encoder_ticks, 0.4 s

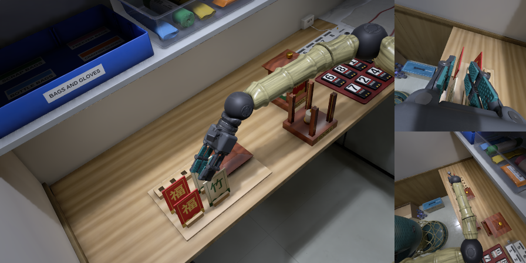R joints 99 11 86 94 110 39 -12, 682 356 1103, -2 76 -65, 100 -2 -5, 32. Torso joints 648. Camera 133 641 1901, 62 -34 -71, -61 -77 -17
3172,2178,3026,3114,3299,2489,1917,32,648

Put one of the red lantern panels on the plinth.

3159,2114,3017,3056,3282,2468,1928,32,648
